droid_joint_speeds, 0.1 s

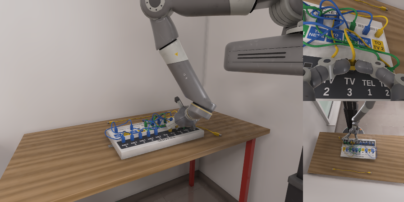R joints -54 80 -12 129 63 -80 128, 490 116 79, 84 -10 -53, 5 -96 26, 7, tips 0 -18 159, 30 124 157, 0 13 161, -30 125 157. Torso joints 970. Base. Camera -247 561 404, 90 -37 -23, -38 -92 -1

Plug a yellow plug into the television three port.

[-0.01, 0.02, 0.02, -0.03, 0.03, 0.01, -0.02, 1.00, 0.000, 0.000, 0.000, 0.000, 0.000, 0.000, 0.000, 0.000, 0.000, 0.000, 0.000, 0.000, 0.000, 0.000, 0.000, 0.00]
